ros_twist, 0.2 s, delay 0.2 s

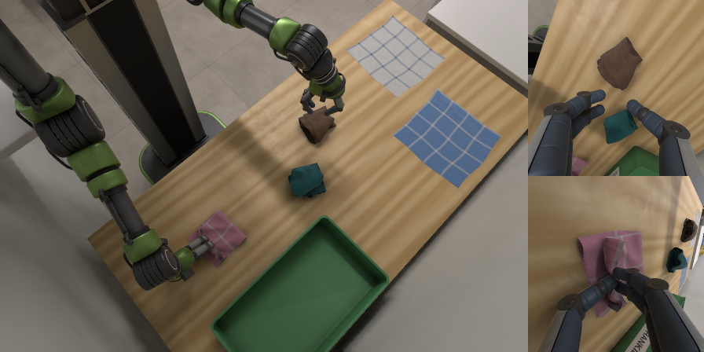R 480 -204 809, -4 69 -72, -4 72 70, 0, tips 0 -7 144, 12 4 146, -12 4 147. L 428 284 943, 0 0 -100, 88 48 0, 30, tips 0 24 146, 12 -23 147, -12 -23 146. Base. Camera 675 -167 1750, -24 23 -94, 68 74 1

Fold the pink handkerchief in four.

right_twist: {linear: {x: -0.002, y: -0.018, z: 0.008}, angular: {x: -0.61, y: -0.03, z: 0.00}}
right_gripper: {position: 0.027}
right_thumb: {thumb_x: 0.000, thumb_y: -0.043, thumb_z: 0.005}
right_index: {index_x: 0.000, index_y: 0.039, index_z: 0.002}
right_middle: {middle_x: 0.000, middle_y: 0.042, middle_z: 0.005}
left_twist: {linear: {x: 0.000, y: 0.000, z: 0.000}, angular: {x: 0.00, y: 0.00, z: 0.00}}
left_gripper: {position: 0.030}
left_thumb: {thumb_x: 0.000, thumb_y: 0.000, thumb_z: 0.000}
left_index: {index_x: 0.000, index_y: 0.000, index_z: 0.000}
left_middle: {middle_x: 0.000, middle_y: 0.000, middle_z: 0.000}
cmd_vel: {linear: {x: 0.000, y: 0.000}, angular: {z: 0.00}}
